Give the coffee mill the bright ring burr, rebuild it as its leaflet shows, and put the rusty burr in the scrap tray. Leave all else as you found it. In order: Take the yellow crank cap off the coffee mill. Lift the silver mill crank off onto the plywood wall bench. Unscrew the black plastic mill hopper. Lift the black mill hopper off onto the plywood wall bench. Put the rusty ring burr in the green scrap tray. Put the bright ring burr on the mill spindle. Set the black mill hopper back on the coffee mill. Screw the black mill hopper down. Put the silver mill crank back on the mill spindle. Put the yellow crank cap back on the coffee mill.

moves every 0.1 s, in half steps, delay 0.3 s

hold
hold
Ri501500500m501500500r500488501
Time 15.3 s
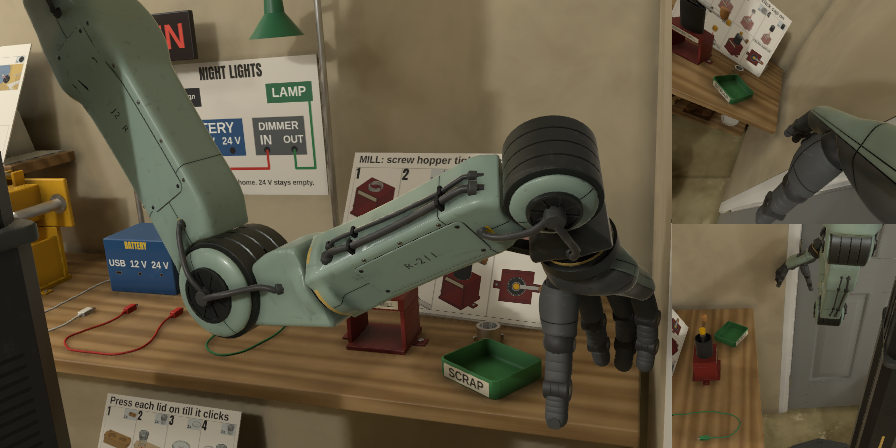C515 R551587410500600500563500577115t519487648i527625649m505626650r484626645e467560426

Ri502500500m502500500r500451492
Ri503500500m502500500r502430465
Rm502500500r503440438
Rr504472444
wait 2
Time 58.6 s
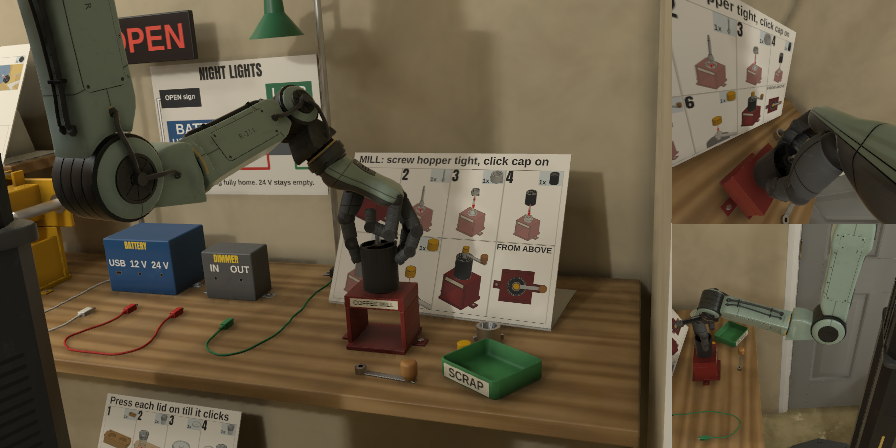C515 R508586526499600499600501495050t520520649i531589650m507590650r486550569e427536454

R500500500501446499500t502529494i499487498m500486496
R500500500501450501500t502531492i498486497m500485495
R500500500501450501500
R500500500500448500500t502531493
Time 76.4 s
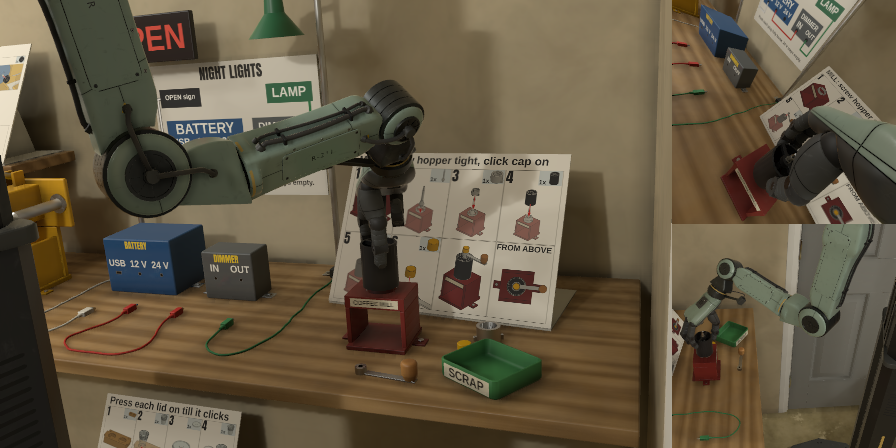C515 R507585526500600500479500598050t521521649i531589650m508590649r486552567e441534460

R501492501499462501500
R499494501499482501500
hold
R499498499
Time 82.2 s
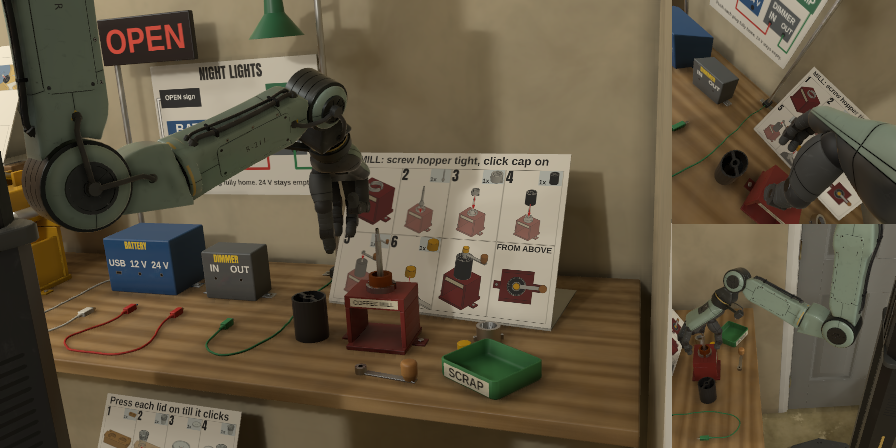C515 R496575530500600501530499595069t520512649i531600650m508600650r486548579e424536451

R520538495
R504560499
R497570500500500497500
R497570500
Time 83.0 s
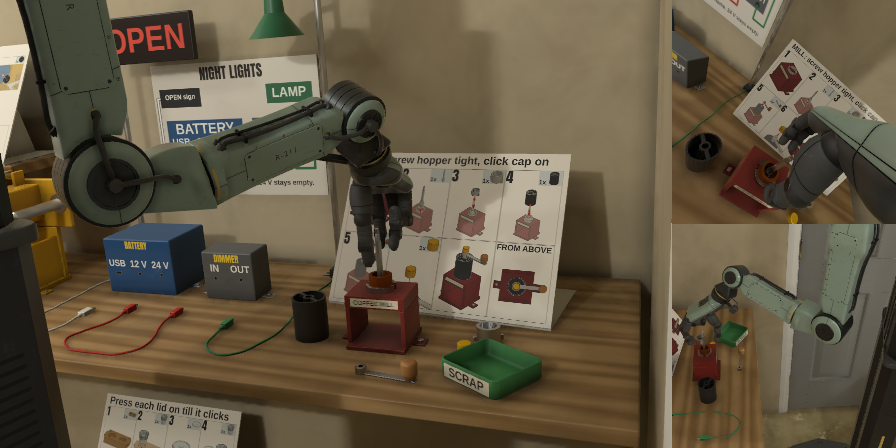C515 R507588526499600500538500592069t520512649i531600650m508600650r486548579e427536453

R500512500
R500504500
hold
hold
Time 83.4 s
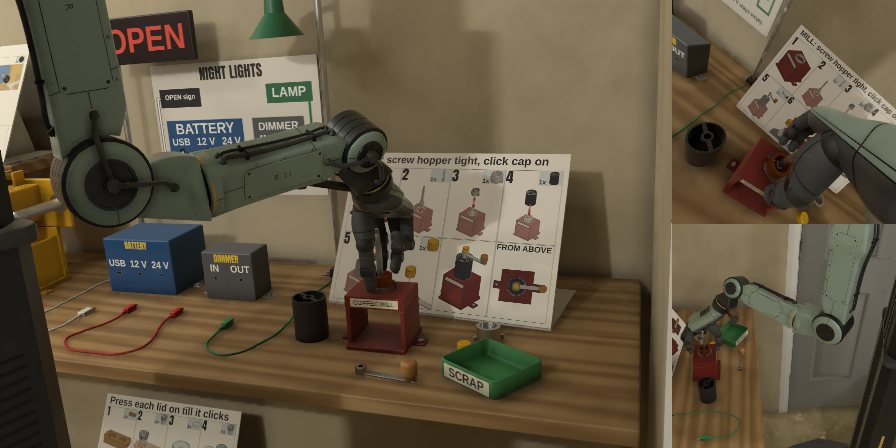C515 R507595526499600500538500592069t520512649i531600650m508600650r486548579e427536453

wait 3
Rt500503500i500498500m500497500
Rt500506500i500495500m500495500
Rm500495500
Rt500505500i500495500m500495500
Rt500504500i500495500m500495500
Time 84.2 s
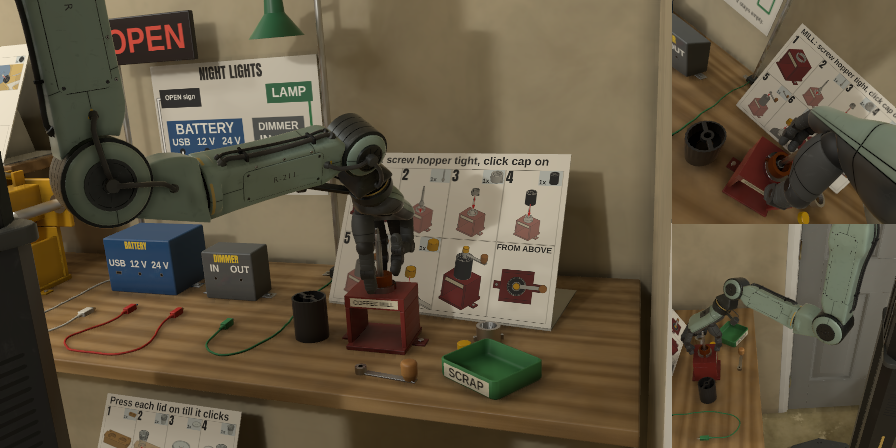C515 R508595526500600500538500592066t520513649i531599650m508598650r486548579e426536453

Rt499504500i500495500m500495500
Rt499503500i500494500m500495500
Rt500504500i500494500m500495500
Rt500504500i500494500m500495500
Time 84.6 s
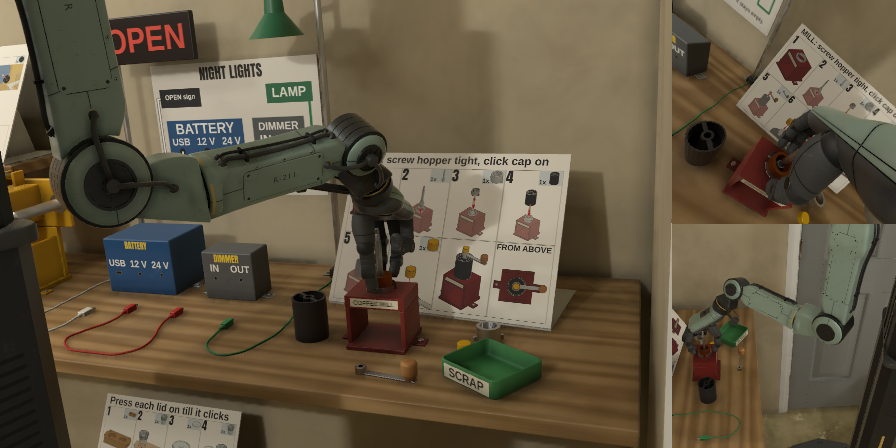C515 R507595526500600500538500592052t520520649i531592650m508591650r486548579e426536453

Rt500504500i500494500m500495500
Rt500504500i500494500m500495500
Rt500504500i500494500m500495500
Rt500504500i500494500m500495500
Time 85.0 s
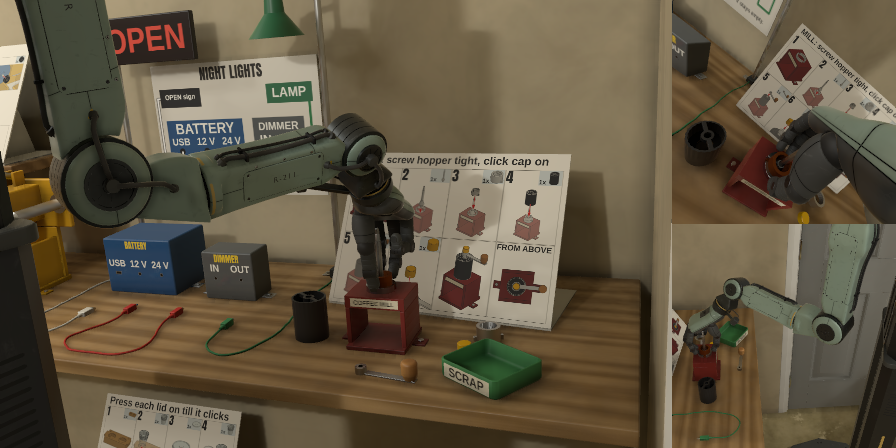C515 R508595526500600500538500592043t520524649i531585650m508586650r486548579e426536453

Rt500504500i500494500m500500499
Rt500504499i499497499m500497499
Rt501520495i498490497m500489496r500500498
Rt503530491i497485495m500484495r500500496
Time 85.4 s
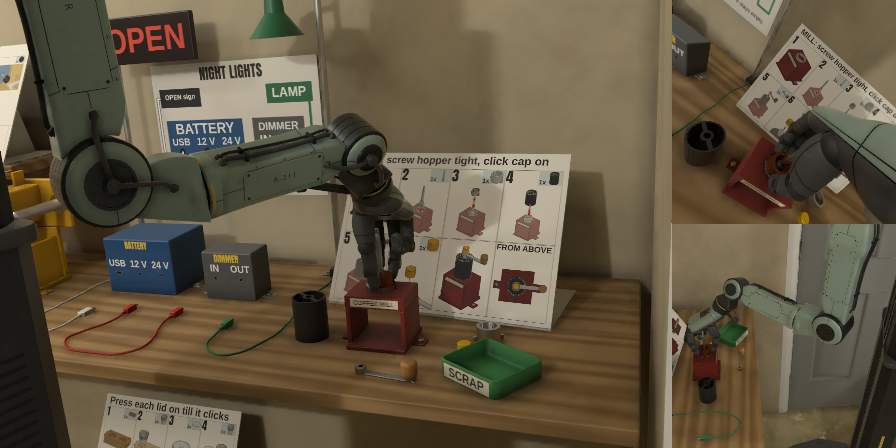C515 R508595526500600501538500592034t520527649i531579651m508582651r486548579e426536453

Rt503530490i498483494m499483493
R499494499t504533489i498481493m499481492r500500496
R499478499t504535487i497479492m499479490r500500497
R500458500t505536487m500481492r500500497
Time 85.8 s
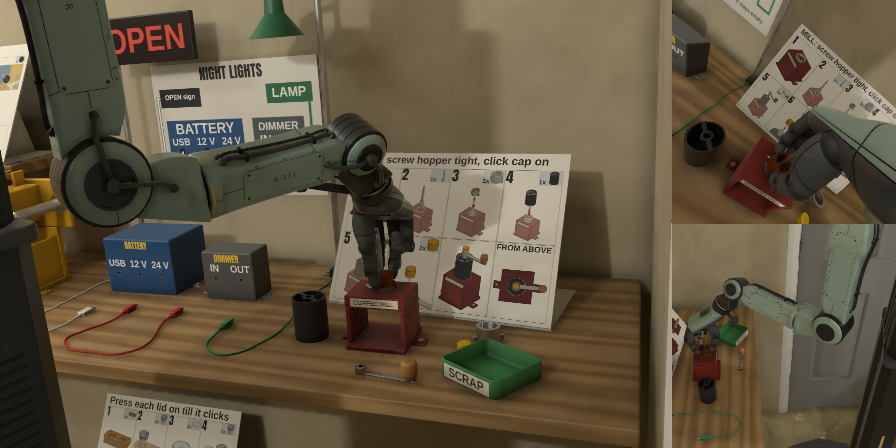C515 R508595526500600501538500592030t519531648i531578650m508582650r486548576e426536453

R500448500t505533489i496483494m500485494r500501497
R500444500t504528491i497485495m500487495r500501497
R501444501t505533488i497483494m500485494r500501497
R501444501t505537486i497481493m500484493r500501497
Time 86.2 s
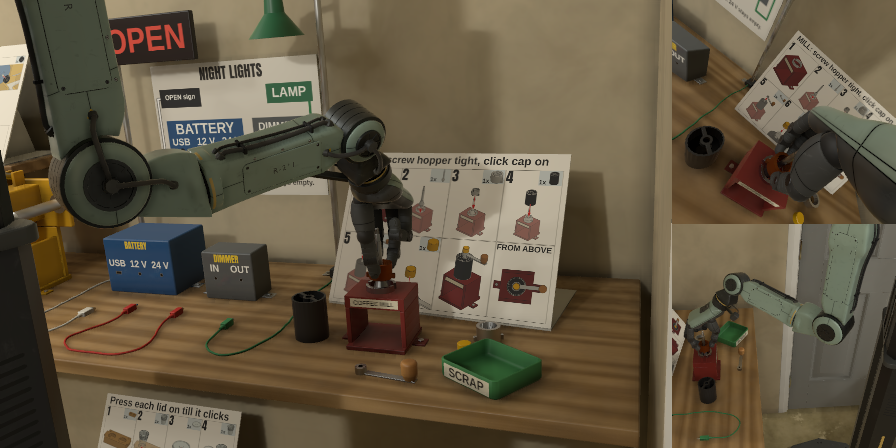C515 R507588526500600501538500592028t519531648i531577650m507579649r486549572e426536453

R501446501t505539485i497480493m500483493
R501448499r500501498
R501448499r500502499
R510456490499502501500
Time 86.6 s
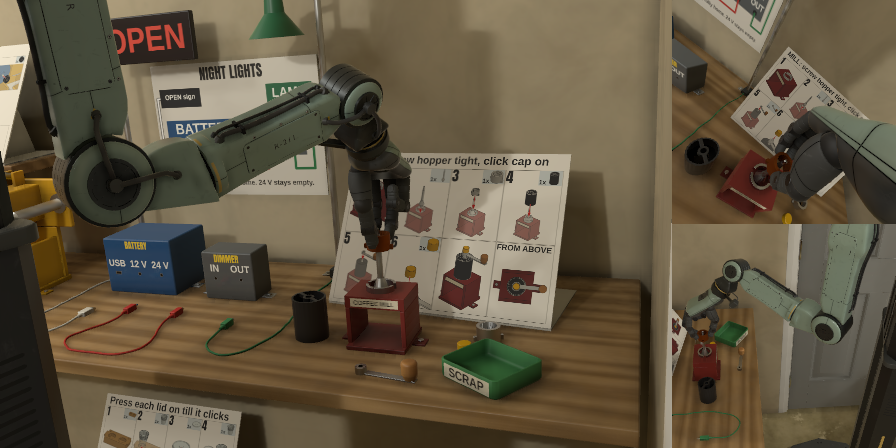C515 R507577526500600501538499592028t519531648i531577650m508579649r486550569e427536453

R526474472499506501500
R544492453500510500500
R556510436500510500500
R563526430500510500500
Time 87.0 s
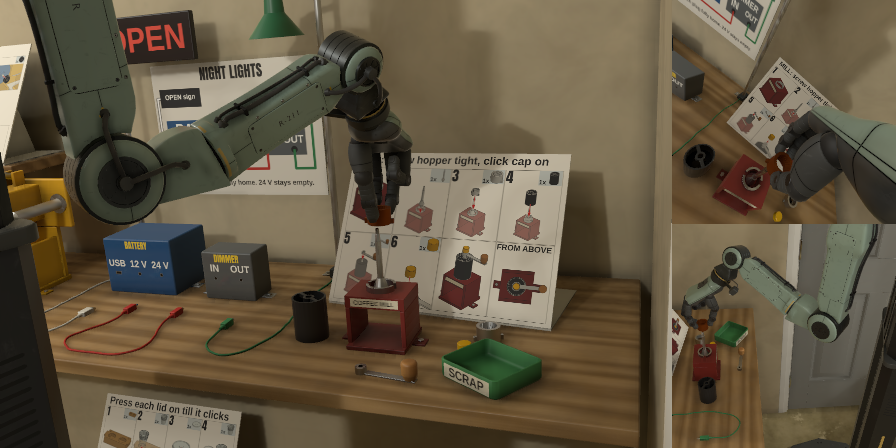C515 R510567523500600500540500592028t519531648i531577650m508579649r486552567e431535455

R560540432500512500500
R555552439499512499500
R551560443499512499500
R550566445499512499500
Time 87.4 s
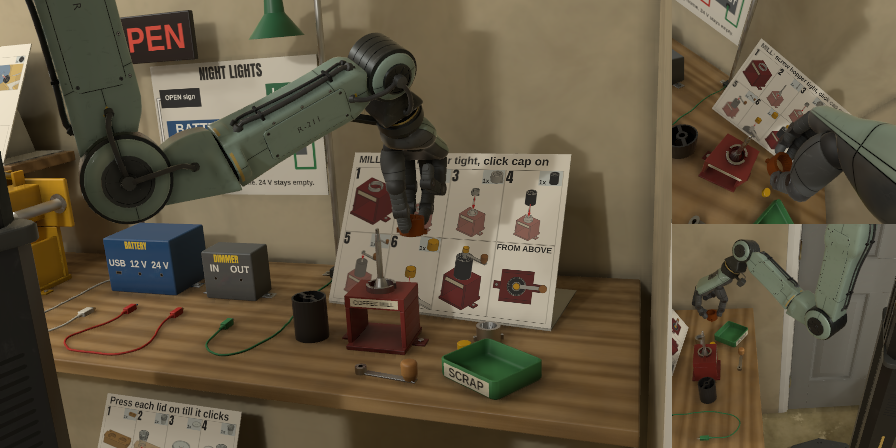C515 R523572509499600501548499588028t519531648i531577650m508579649r486552567e434535455

R547570448499512499500
R544572450499510499500
R541572453497510497500
R537566460497510497500
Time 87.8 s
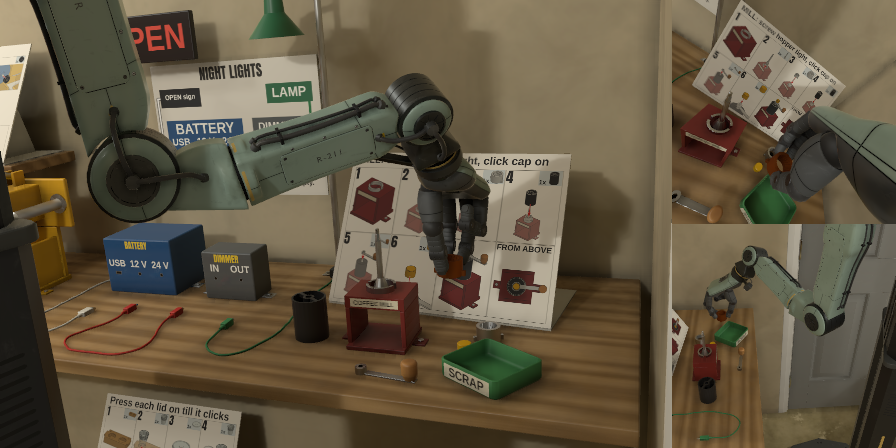C515 R533584498499600501554500584028t519531648i531577650m508579649r486552567e436535454

R526548472499508499500t506538485
R515530483
R507512493
R501502499
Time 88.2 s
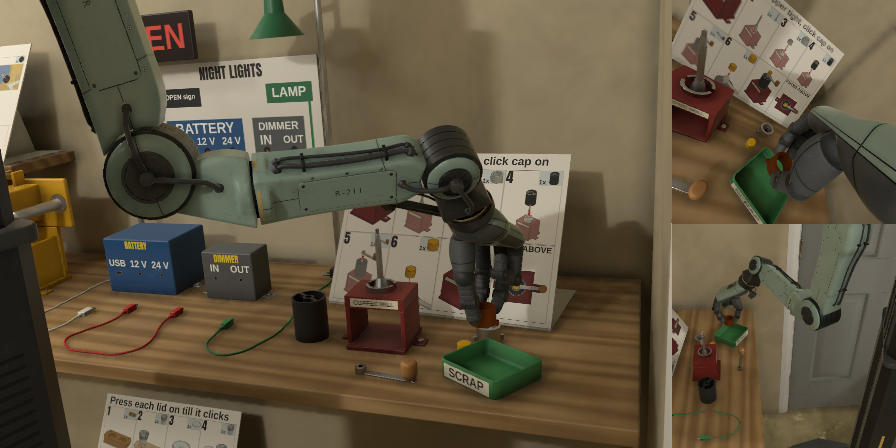C515 R542600488499600501561500579028t519531648i531577650m508579649r486552567e443534454

hold
hold
hold
hold
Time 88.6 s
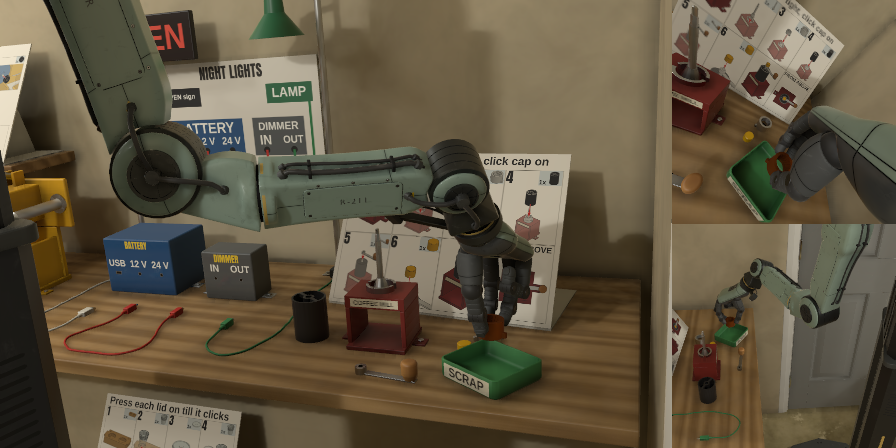C515 R543602487500600500561500579028t519531648i531577650m508579649r486552567e444534453

hold
R500514500
R501532501
R501540501
R501540501
R500536500
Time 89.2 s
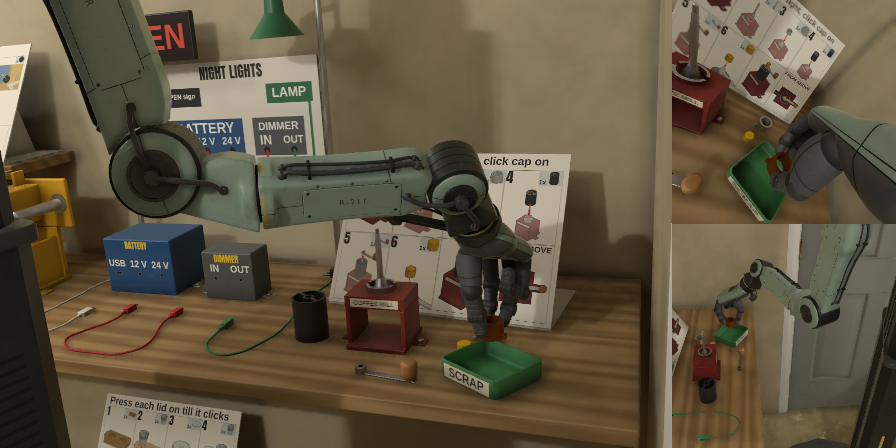C515 R543603487500600500561500579028t519531648i531577650m508579649r486552567e444534453

R500530500
R500524500499502499500
R500520500t506538485i497479492m499483494
R499512499
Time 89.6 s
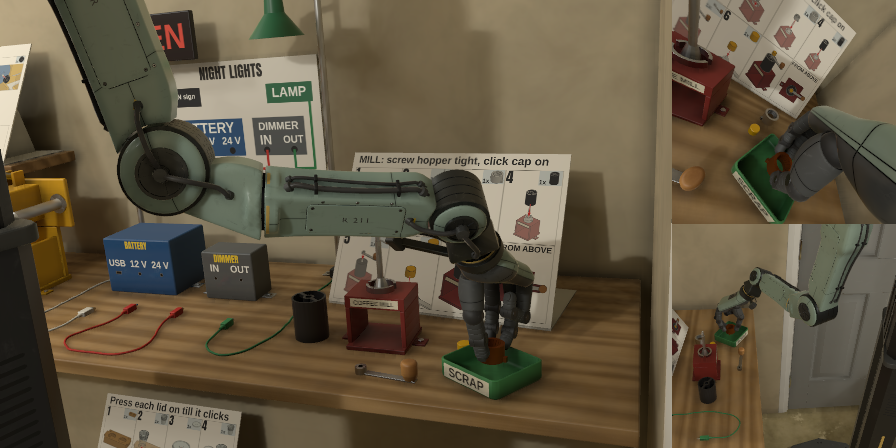C515 R543612487499600500561500579028t519531648i531577650m508579649r486552567e446533454

R496508498500500500500
hold
hold
hold
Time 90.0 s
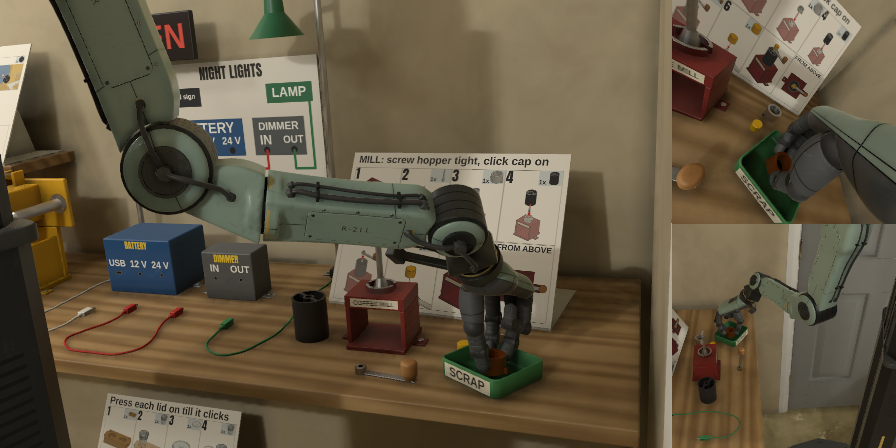C515 R544616487501600500562499579027t520532648i532577650m507579649r486552567e447533454

Rt504529491i496484495m500487496
Rt501510498i499494499m500496499
Rt500499500i501500500m500501500
Ri501500500
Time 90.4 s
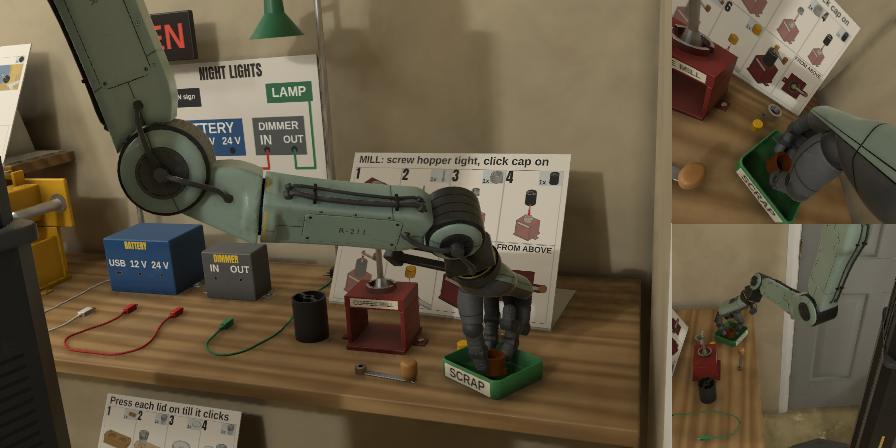C515 R543616487501600501562499579027t520531648i532577650m507579649r486552567e446533454

Ri500501500m500501500
R500506500t500501499m500502500
Rt500499499i500503499m500504500
Rt500496499i499508499m500508500r500498503
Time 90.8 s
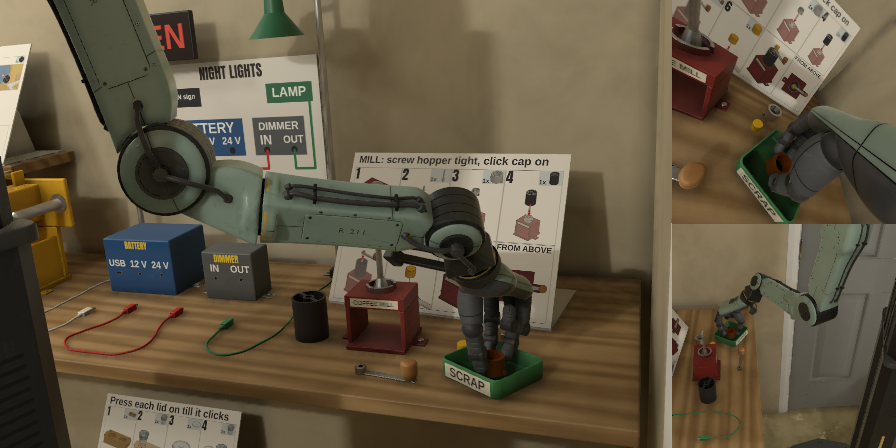C515 R543616487501600501562499579032t520528648i533578650m507580649r486552567e446533454

Rt500497501i499507500m501509501r500497507
Rt500499501i499504500m501509501r500497508
R500502500m502507502r500498507
R499484501r500499505
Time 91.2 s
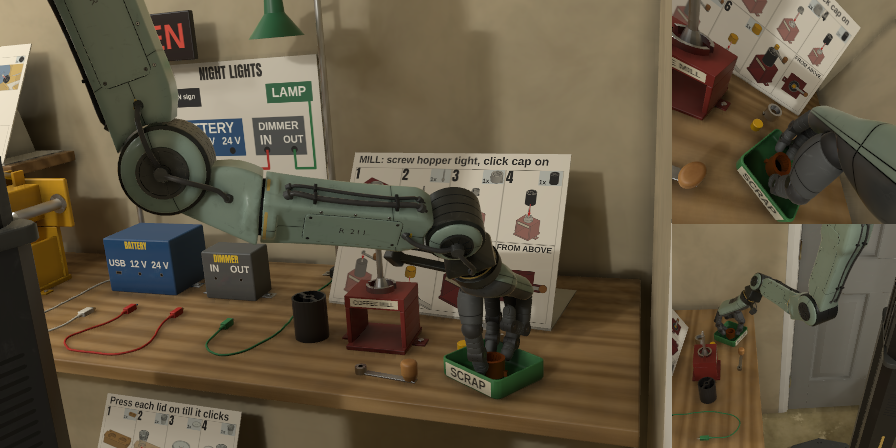C515 R543616487501600500562499579038t520526647i532584649m507583648r486551569e446533454

R499464501i499501500m501500501r500500504
R500460503499496501500t500506499i499499500m499496499r500500502
R500468506499490501500t501512498i499495500m499493498r500501497
R502476517501480501500t500500501i500500501m500498500r500500501
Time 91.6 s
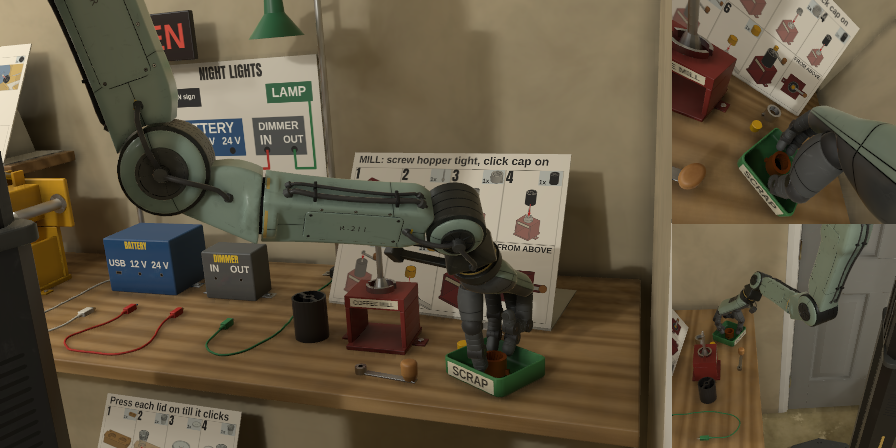C515 R544612487501600500562500579043t520526648i531586649m509591650r486548579e445534454

R506484530501472501500i500501500m500499500r500500501
R509492541500466500500t499493501i500502500m500501501
R510498551500464500500
R510500554501464501500
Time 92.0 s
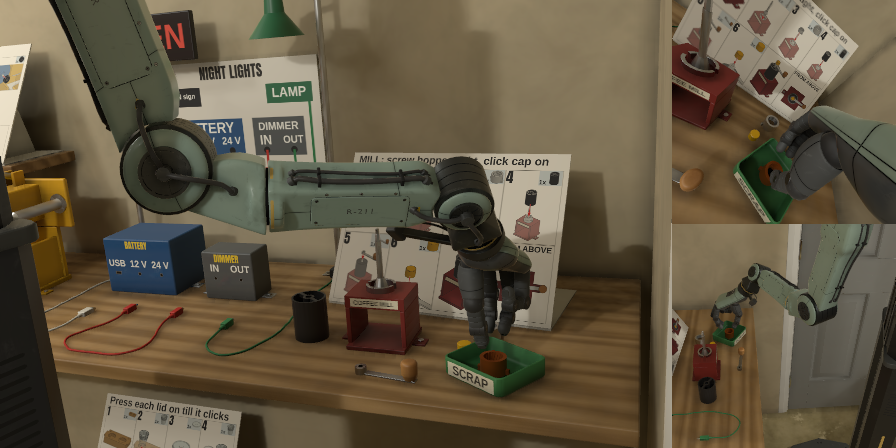C515 R544607491500600500550500587037t520529649i531585650m508586650r486548579e449533454

R510498554501464501500
R508500553500464500500
R508500555500466500500
R510500554501466501500
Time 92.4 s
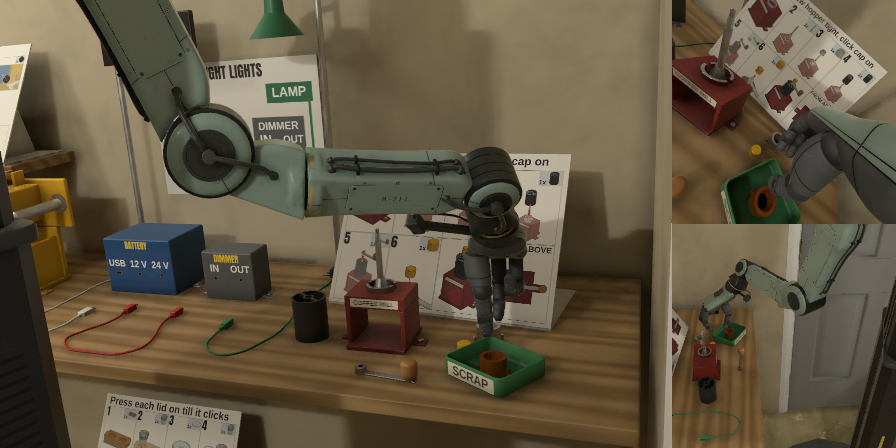C515 R546606502500600500524500597040t519527649i530585650m508586650r486548579e461529458

R508500550501468501500
R506500538500476500500
R504498524500484500500
R501498513501492499500
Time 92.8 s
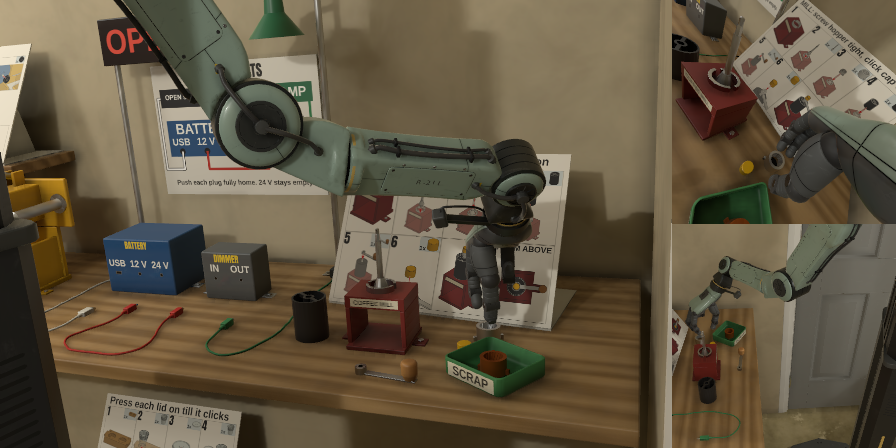C515 R548607514500600500498500600040t519526649i530585650m508586650r486548579e475522464

hold
R499500499501500501500
hold
R500500500500500500500
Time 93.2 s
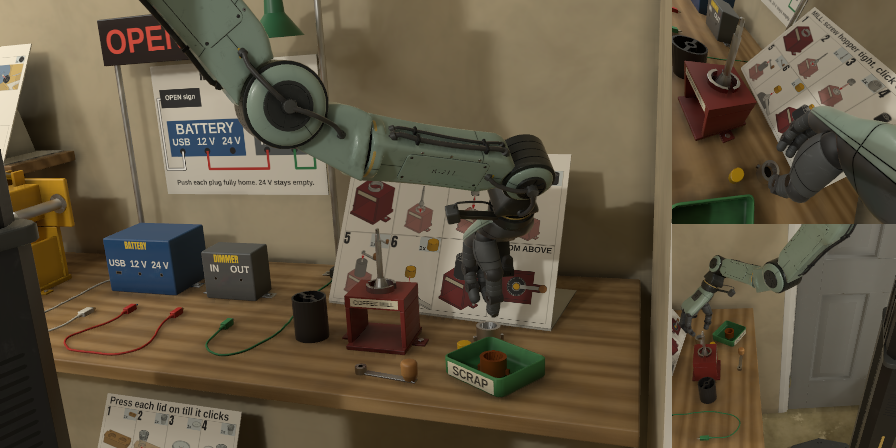C515 R548607518500600500490500600040t519526649i530585650m508586650r486548579e479519467

R500500500
hold
hold
R501516501t500497500i500504500m500503500
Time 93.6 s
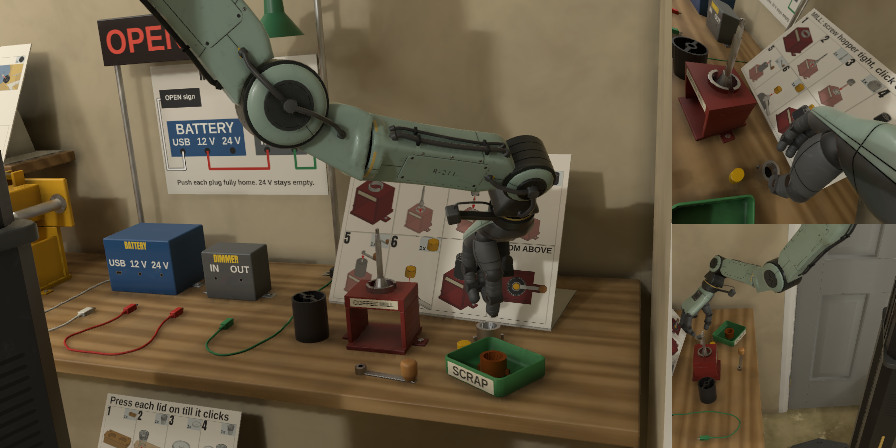C515 R548607518500600500490500600040t519526649i530585650m508586650r486548579e479519467

R503534503
R503536503t500497500
R501532501
R501530501
